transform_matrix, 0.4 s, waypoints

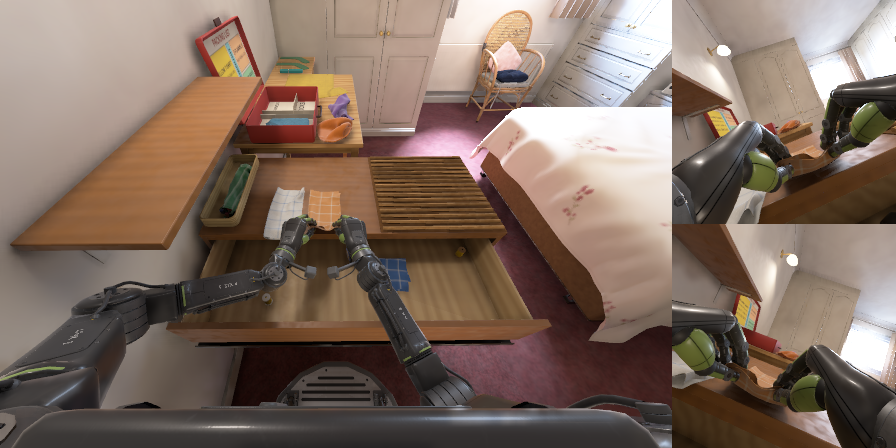R 565 -3 736, 69 40 -61, 66 1 75, 0, tips 15 39 126, 22 52 126, 4 52 126, -13 47 121, -28 49 110. L 565 77 734, 69 -39 -61, -66 0 -75, 0, tips 16 -41 124, 21 -55 125, 4 -54 125, -13 -49 122, -27 -52 109. Base. Head 0 50. Camera 99 1 1307, 64 0 -77, 0 -100 0
right matrix: -0.303 0.658 0.689 0.565 0.918 0.006 0.398 -0.003 0.258 0.753 -0.606 0.736; gripper: 0.000; thumb: 0.015 0.039 0.126; index: 0.022 0.052 0.126; middle: 0.004 0.052 0.126; ring: -0.013 0.047 0.121; little: -0.028 0.049 0.110
left matrix: -0.290 -0.665 0.688 0.565 -0.921 -0.002 -0.390 0.077 0.261 -0.747 -0.612 0.734; gripper: 0.000; thumb: 0.016 -0.041 0.124; index: 0.021 -0.055 0.125; middle: 0.004 -0.054 0.125; ring: -0.013 -0.049 0.122; little: -0.027 -0.052 0.109
base: 0.000 0.000 0.000
head: 0.000 0.873

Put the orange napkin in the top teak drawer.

right matrix: -0.305 0.652 0.694 0.564 0.918 0.007 0.397 -0.003 0.254 0.758 -0.600 0.750; thumb: 0.017 0.063 0.116; index: 0.019 0.037 0.120; middle: 0.004 0.044 0.122; ring: -0.012 0.047 0.121
left matrix: -0.294 -0.652 0.699 0.565 -0.921 -0.004 -0.390 0.077 0.257 -0.758 -0.599 0.749; gripper: 0.001; thumb: 0.016 -0.048 0.121; index: 0.021 -0.051 0.124; middle: 0.005 -0.052 0.124; little: -0.027 -0.051 0.109
head: -0.002 0.874
